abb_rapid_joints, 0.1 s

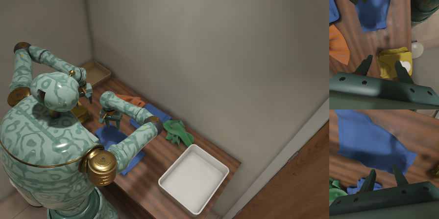R joints 88 4 -96 100 115 -111 104, 371 36 126, 0 -9 -100, -47 88 -8, 47. L joints 113 61 -110 138 119 -95 -11, 340 229 200, 1 -1 -100, -90 44 -1, 64. Torso joints 320. Base. Camera -179 -615 1249, 57 34 -75, 61 -78 10
T_ROB_R: MoveAbsJ [87.6,3.8,-95.6,99.7,115.3,-110.8,104.5], vmax, fine, tool0;
T_ROB_R: g_MoveTo 47.2;
T_ROB_L: MoveAbsJ [113.4,60.5,-109.9,138.2,118.7,-95.3,-10.7], vmax, fine, tool0;
T_ROB_L: g_MoveTo 63.6;
Set_torso [319.8];
Set_base [0.0,0.0,0.0];

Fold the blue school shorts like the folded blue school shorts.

T_ROB_R: MoveAbsJ [87.8,-1.3,-96.9,93.8,115.1,-109.5,110.7], vmax, fine, tool0;
T_ROB_L: MoveAbsJ [114.3,63.7,-109.7,138.4,120.6,-97.5,-16.2], vmax, fine, tool0;
Set_base [0.1,-0.1,0.0];
